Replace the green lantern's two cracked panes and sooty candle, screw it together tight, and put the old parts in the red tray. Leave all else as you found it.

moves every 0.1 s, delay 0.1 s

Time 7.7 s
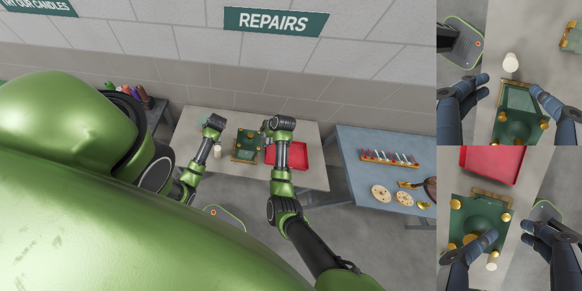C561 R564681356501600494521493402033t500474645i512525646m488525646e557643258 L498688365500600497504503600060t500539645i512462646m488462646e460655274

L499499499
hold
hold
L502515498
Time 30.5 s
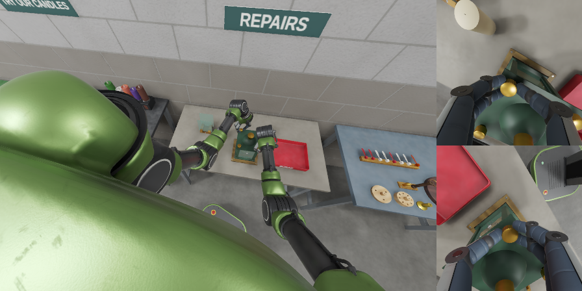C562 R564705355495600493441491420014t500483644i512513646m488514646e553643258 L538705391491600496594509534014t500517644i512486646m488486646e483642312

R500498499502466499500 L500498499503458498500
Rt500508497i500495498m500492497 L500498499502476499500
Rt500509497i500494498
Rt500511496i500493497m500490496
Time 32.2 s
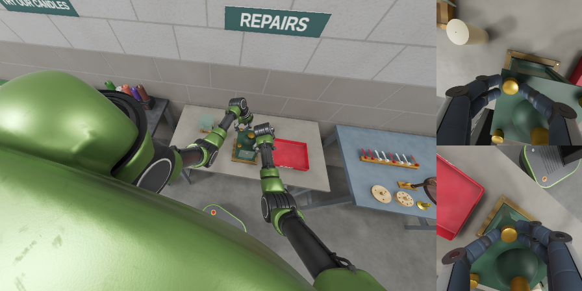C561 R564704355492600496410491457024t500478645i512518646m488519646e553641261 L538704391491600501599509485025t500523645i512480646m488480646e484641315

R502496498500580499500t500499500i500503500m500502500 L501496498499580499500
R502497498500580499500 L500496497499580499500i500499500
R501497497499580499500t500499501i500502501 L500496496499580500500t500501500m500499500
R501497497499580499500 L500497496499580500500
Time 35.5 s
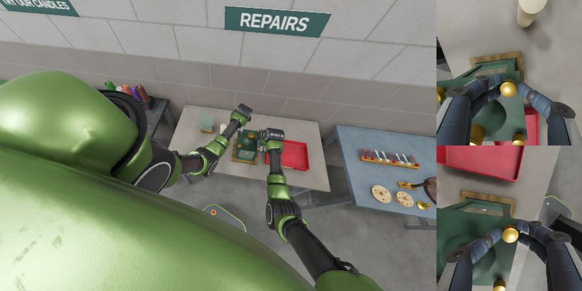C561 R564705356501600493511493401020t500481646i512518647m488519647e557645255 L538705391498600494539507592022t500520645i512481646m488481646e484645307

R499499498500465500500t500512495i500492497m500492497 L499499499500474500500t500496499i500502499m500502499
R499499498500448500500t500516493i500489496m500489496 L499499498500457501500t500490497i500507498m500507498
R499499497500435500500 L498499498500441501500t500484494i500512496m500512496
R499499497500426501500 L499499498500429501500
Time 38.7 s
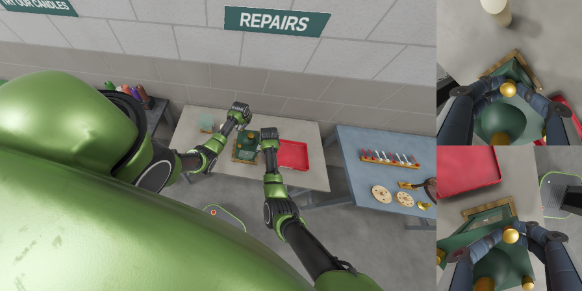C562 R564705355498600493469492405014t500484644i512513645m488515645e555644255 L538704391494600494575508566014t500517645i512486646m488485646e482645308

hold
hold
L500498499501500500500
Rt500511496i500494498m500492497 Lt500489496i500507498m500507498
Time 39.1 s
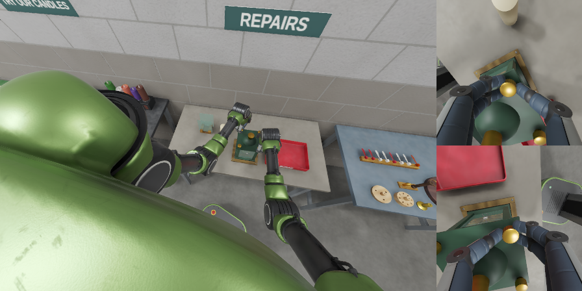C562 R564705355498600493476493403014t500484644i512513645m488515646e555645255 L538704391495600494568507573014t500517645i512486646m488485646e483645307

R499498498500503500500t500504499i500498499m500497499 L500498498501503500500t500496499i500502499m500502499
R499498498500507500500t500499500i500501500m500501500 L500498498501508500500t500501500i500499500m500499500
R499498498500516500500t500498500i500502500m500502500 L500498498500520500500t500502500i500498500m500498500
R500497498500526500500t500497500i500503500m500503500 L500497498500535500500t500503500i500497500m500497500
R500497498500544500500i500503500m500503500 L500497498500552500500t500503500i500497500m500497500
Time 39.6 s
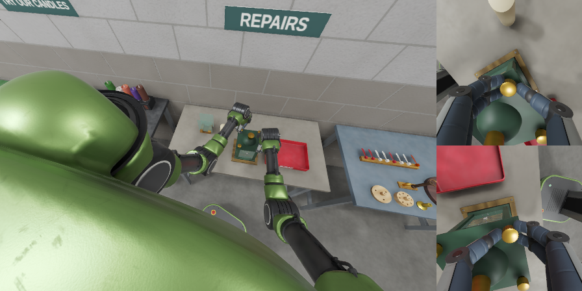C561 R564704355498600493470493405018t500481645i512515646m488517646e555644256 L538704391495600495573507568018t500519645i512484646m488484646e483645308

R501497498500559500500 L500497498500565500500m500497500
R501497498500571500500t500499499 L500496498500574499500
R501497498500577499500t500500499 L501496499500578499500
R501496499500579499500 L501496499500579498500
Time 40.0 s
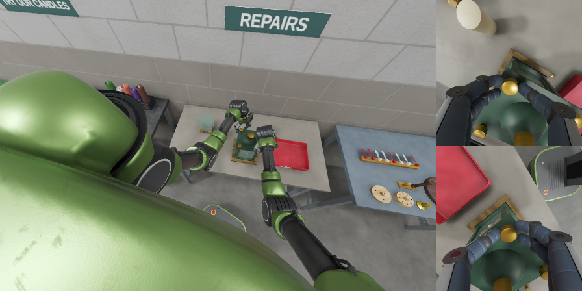C561 R564704355493600495420491440023t500478645i512518646m488520646e553641261 L538704391491600499599509506024t500522645i512481646m488480646e484641315

R501496499500580498500 L501496498500580499500
R502496499500580498500 L501496498499580499500i500499500m500499500
R502496498500580499500 L500496497499580499500i500498500
R501496497499580499500 L500496497498580500500
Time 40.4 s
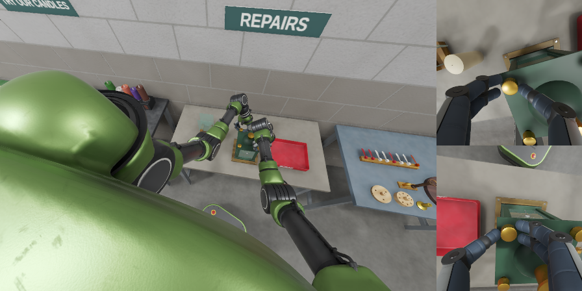C562 R564703355492600501401492508023t500478644i512518646m488520646e552635270 L538703391493600506578509438025t500522645i512481646m488480646e487635322

R501497496499580499500i500502500m500501500 L500497496498580500500i500499500
R501497496498580499500t500499501i500503501 L500497496499580500500
R500498496499580500500 L499497496499580500500
R500498496499580500500t500499501m500501501 L499497497499580500500
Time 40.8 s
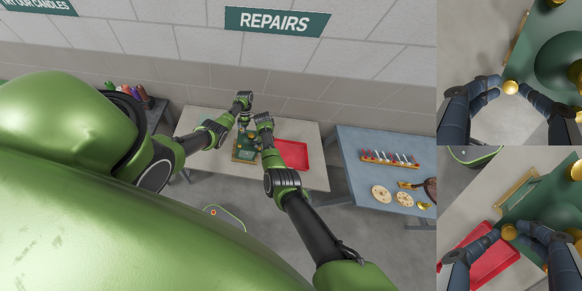C562 R564703355495600507439492579024t500478644i512519646m488520646e554625280 L538703391499600508507508401026t500522645i512479646m488479646e495625330

R500498496499580500500i500502500 L499497497499580501500
R500497497499580500500t500499500m500501500 L499497497499580501500t500501500i500499500m500499500
R500498497499581501500m500501500 L499498497499580502500
R499498497499581501500 L499498498500581502500
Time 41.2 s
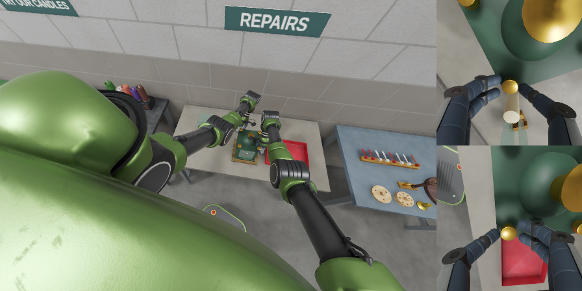C562 R564703355503600508528492596027t500477645i512522646m488521646e560621284 L538703391507600505424509436026t500522645i512479646m488479646e500623329

R499498497499581502500 L498498498500581502500
R499499497499580502500 L498498498500581502500
R499499497500580502500 L498499498500580502500i500499500
R498500498500580501500 L498500498501580501500
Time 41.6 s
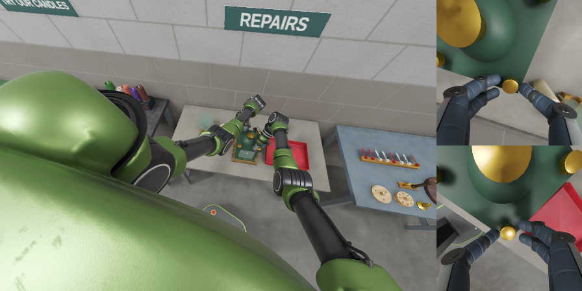C562 R564703355507600504585492552028t500477645i512522646m488522646e562627278 L538703391508600500400508504028t500523645i512478646m488478646e499630322

R498501498500580501500 L499501499501580501500
R498501499500580501500 L499501499501580501500
R499501499501580501500 L499501500501580501500
R499501499501580501500 L499501500501580500500
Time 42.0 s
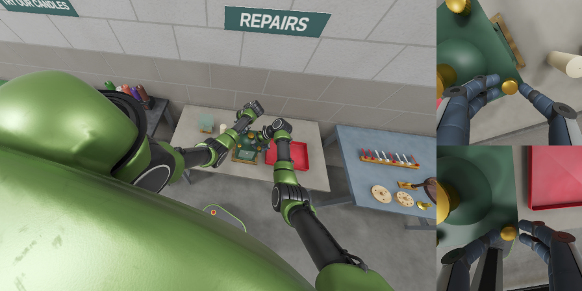C561 R564704355508600497596492472028t500477645i512522646m488522646e562637266 L538703391505600494436508576028t500523645i512478646m488478646e493639313

R499501500501579501500 L500501500502578500500
R500501500502572501500 L500501500502567499500
R500501501502561501500 L500501501502553499500
R499500501502542500500 L500500501502534499500
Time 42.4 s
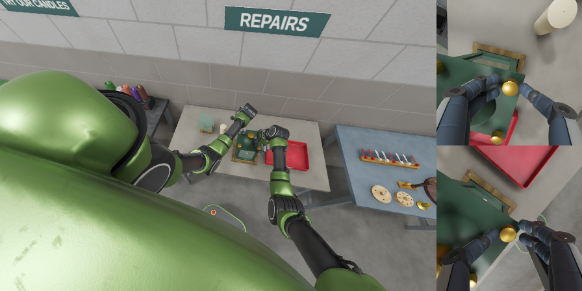C561 R564704355504600492545491411028t500477645i512522646m488522646e559643258 L538704391499600492511508599028t500523645i512478646m488478646e486644307

hold
hold
hold
hold
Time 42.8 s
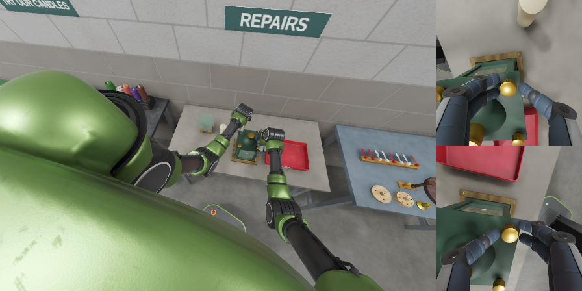C561 R564704356501600493510493401028t500477645i512522646m488522646e557644256 L538704391497600494539507592028t500523645i512478646m488478646e484645307

hold
Rt500503500i500496500m500496500 Lt500496500i500503500m500503500
R500499498500499500500t500504500m500495500 L500499499500499500500i500504500m500504500
R500499498500496500500t500504500i500496500 L500499499500496500500t500496500i500504500
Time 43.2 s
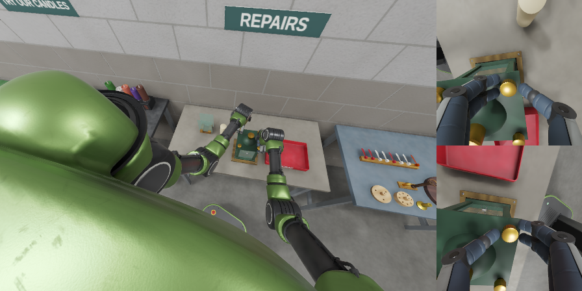C561 R564704356501600493510493401026t500478645i512521646m488520646e557644256 L538704391497600494540507592025t500521645i512479646m488479646e484645307

R500499499500492500500t500504500i500496500m500496500 L500499499500492500500t500496500i500504500m500504500
R500499499500480500500t500501500i500499500m500499500 L499499499500484500500t500499500i500500501m500499500
R500499498500466500500t500505498i500496499m500496499 L499499498500474500500t500496498i500503499m500502499
R499499498500448500500t500511496i500493497m500492497 L498499498500457501500t500490496i500507498m500507498
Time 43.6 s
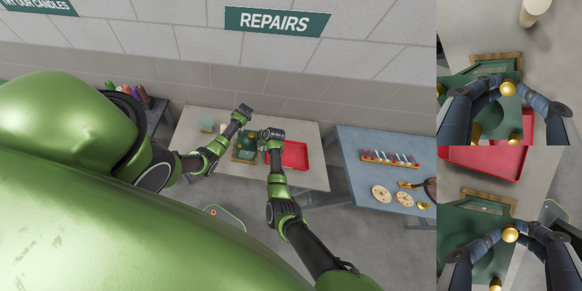C561 R564704356502600493521493402019t500481645i512517646m488517646e557644256 L538704391498600493531507595019t500518645i512482647m488482646e484645307

R499499498500435501500t500515494i500490496m500489496 L499499498500441501500t500485494i500511496m500511497
R499499497500426501500 L499498498500429501500m500510497
R499498497501422501500t500515494i500492497m500490496 L499498498501423500500t500485494m500510497
R499498497501420501500 L498498497501420501500i500508497
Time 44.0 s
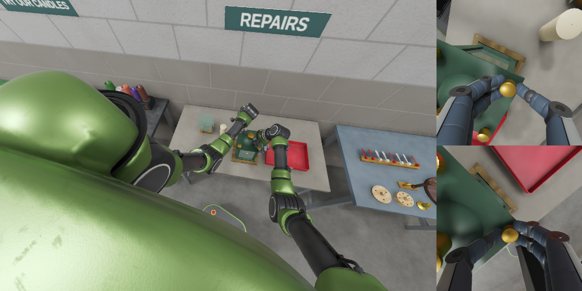C562 R564705355507600495582491443014t500483644i512514645m488514646e561640262 L538704391503600492464508593014t500516644i512485646m488485646e490642309

R499498496501420502500 L499498497501420501500
R500498496500420502500 L499498497501419502500
R500498496499420501500 L499498497500419502500
R501498496499420501500 L500498497500419501500
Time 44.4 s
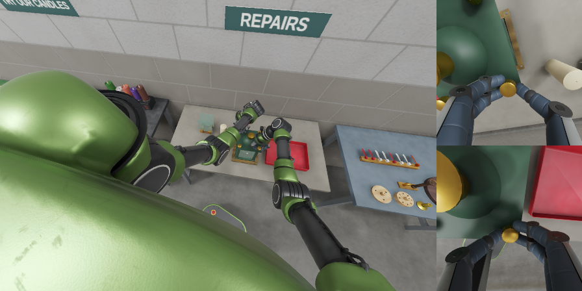C562 R564705355508600502599492512014t500483644i512514645m488514646e563634270 L538705391508600497411508545014t500516644i512485645m488485646e496636316

R501498496499420500500 L500498497500420501500
R502498496499420500500 L500498497499420501500
R502498497499420500500 L500497497499420501500
R502498497498419500500 L501497497499420500500
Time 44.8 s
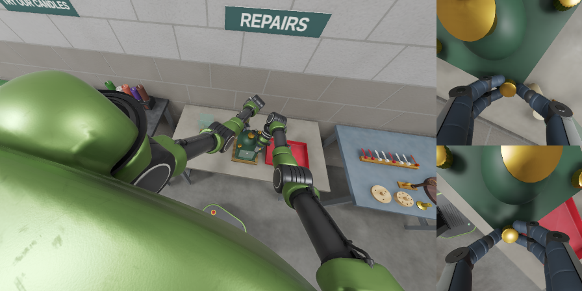C561 R564705355503600508549491587014t500483644i512514645m488514646e562621284 L538705391507600504411508455014t500516644i512485645m488485646e501624329

R502498497498419499500 L501497497499419500500
R502498498499419499500 L501498498499419500500
R503498498500419498500 L501498498498419499500
R503498498500420498500 L501498499499419499500
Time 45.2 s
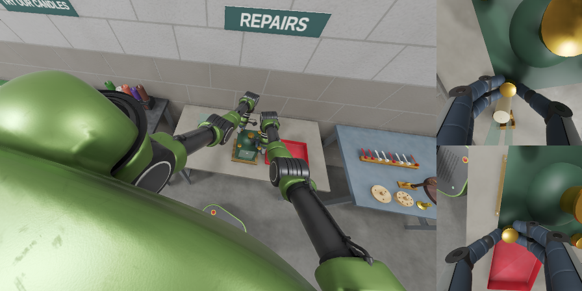C561 R564705355497600508479492597014t500483644i512514645m488514645e558618287 L538704391502600508464508407014t500516644i512485645m488485646e499621332

R503498499500420498500 L501498499499419498500
R502498499500420498500 L501498499499419498500
R502498500500420498500 L501498499499420498500
R501498500501419498500 L501498500500420498500
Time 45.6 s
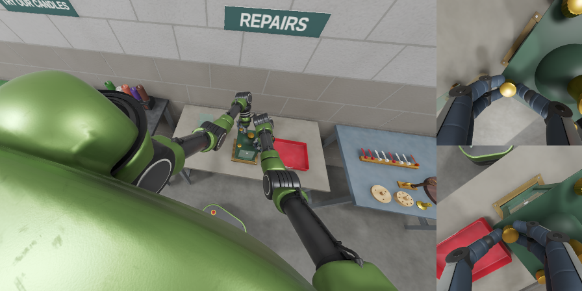C561 R564704355492600504414491550014t500483644i512514645m488515646e553628278 L538704391495600507545509411014t500516644i512485645m488485646e492628329

R501498500501419498500 L501498500500419498500
R500498500501419498500 L500498500500419498500
R500498500501420498500 L500498500501419498500
R499498499501420499500 L499498500501419498500
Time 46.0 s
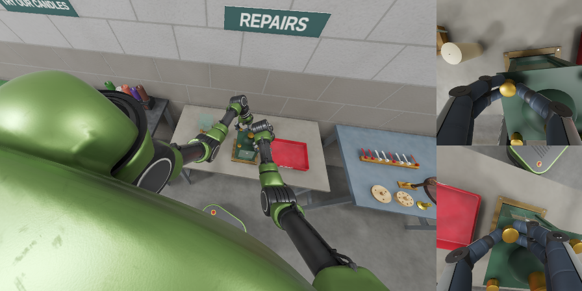C561 R564704355492600497405491469014t500483644i512514645m488515646e552638266 L538704391491600502596509473014t500516644i512485645m488485646e485638320

R499498499502423499500 L499497500501421498500
R499497499502433499500 L499497500502428498500
R499497499502447499500 L499497499502438498500
R499497499502466500500 L499497499502458499500
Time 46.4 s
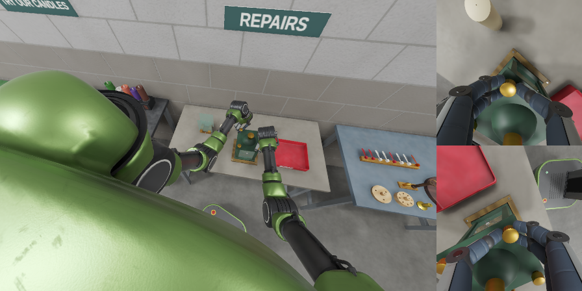C562 R564704355497600493455492411014t500483644i512514645m488515646e554644257 L538704391493600495586509550014t500517644i512485645m488485646e482644310

L499497499502476499500
hold
L500497498501496500500
R500499498500499500500
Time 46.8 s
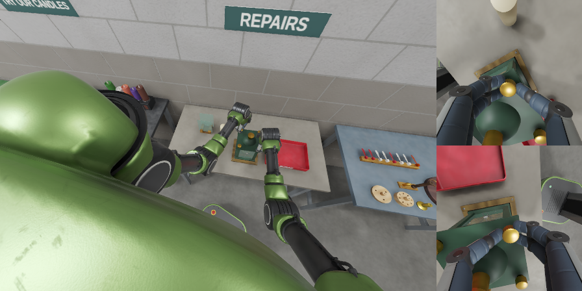C562 R564704355498600494475493403014t500484644i512514645m488515646e555645255 L538704391495600495569507572014t500517644i512485645m488485646e482645307

hold
hold
hold
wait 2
L500499498500500500500
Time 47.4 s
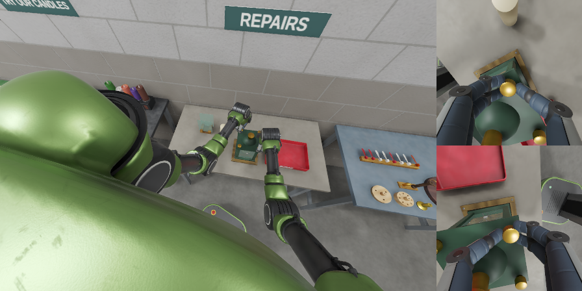C562 R564704355498600493476493403014t500484644i512514645m488515646e555645255 L538704391495600495568507573014t500516644i512485645m488485646e483645307

Lt500486495m500510496
hold
L500498498
L500499498
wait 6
Rt500513495i500492498m500488496
Lt500489496i500506498m500509497
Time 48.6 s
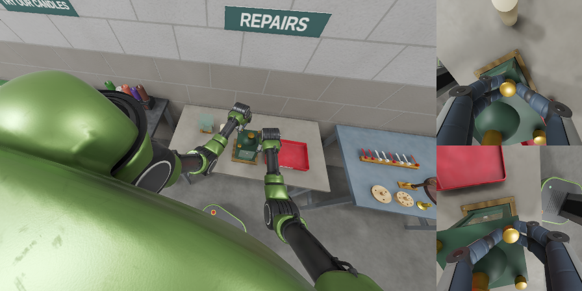C562 R564704356498600493476493403014t500484644i512514645m488515646e556645255 L538704391495600495568507573014t500516644i512485645m488485646e483645307

L500498498500502500500t500496499i500502500m500503499
L500496498501506500500t500501500i500499500m500499500
L500496498500517500500t500502500i500498500m500498500
L500496498500530500500t500503500i500497500m500497500
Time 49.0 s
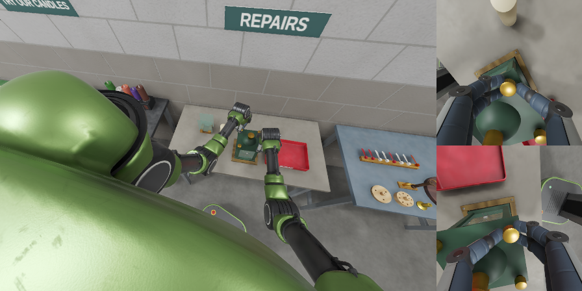C561 R564704356498600493476493403014t500484644i512514646m488515646e556645255 L538704391495600495570507571017t500518645i512484646m488484646e483645308

L500496498500546500500t500503500i500497500m500497500
L500496498500559500500m500497500
L500497498500567499500
L501497499500571499500
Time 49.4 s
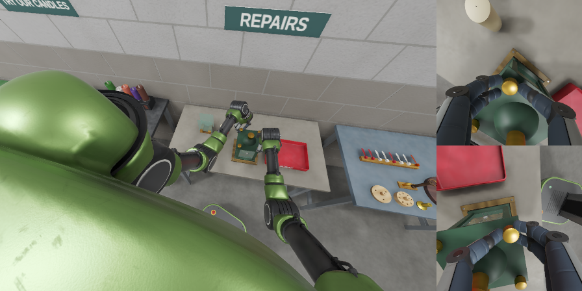C561 R564704356498600493476493403014t500484644i512514646m488515646e556645256 L538703391492600497594509532024t500522645i512481646m488481646e483644310

L501498499500572499500i500499500m500499500
L501499499500573499500m500499500
L501499498499573499500i500499500m500499500
L500500497499573499500t500501500i500498500m500498500
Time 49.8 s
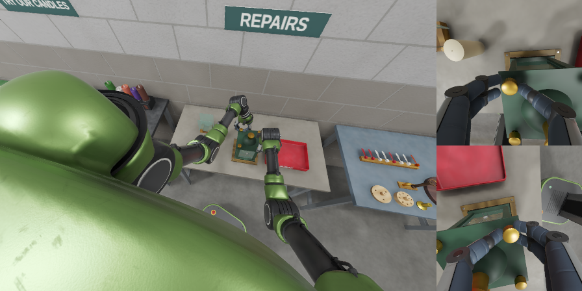C561 R564704356498600493476493403014t500484644i512514646m488515646e556645255 L538703391492600504591509459025t500522645i512480646m488480646e485639318

L500500497499573499500
L500500497499572499500
L500500497499563500500t500501500
L500500497498550500500
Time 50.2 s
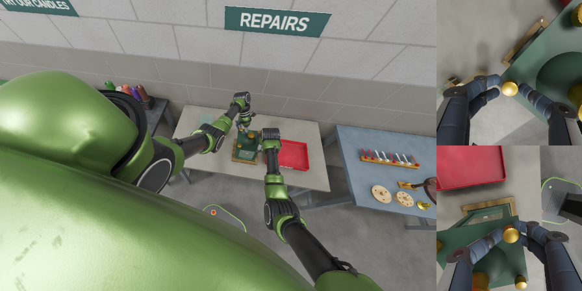C562 R564704356498600493476493403014t500484644i512514646m488515646e556645255 L538704391497600508538508408027t500523645i512478646m488478646e491630327

L500499496499533500500
L499499497499518500500
hold
hold
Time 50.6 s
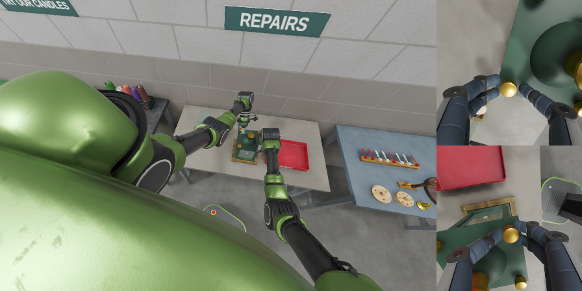C562 R564704355498600493476493403014t500484644i512514646m488515646e555645255 L538704390500600507503507400028t500523645i512478646m488478646e495624331

L500498498
hold
Lt500498500i500502500m500502500
Lt500496500i500504500m500504500
L500499499500499500500
Rt500512496i500491497m500487495 L500499499500497500500t500496500i500504500m500504500
